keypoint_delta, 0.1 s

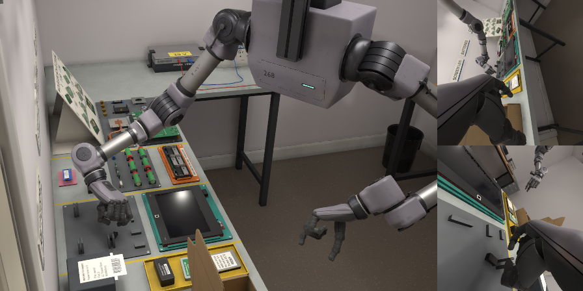R -259 932 1095, -3 87 -49, 93 -16 -34, 10, tips 16 28 108, 22 63 109, 5 43 75, -11 39 66, -27 37 59. L 295 841 940, -34 82 -46, 80 0 -59, 49, tips 15 -3 125, 24 -90 126, 5 -43 75, -11 -40 67, -27 -38 60. Base. Camera 978, 3 51 86, 100 -5 0

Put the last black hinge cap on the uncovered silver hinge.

R497512501500501499509499498t500500501i500502502m500500500r500500500l500500500 L500500500504500497497500503t500500500i500500500m500500500r500500500l500500500 B500500500
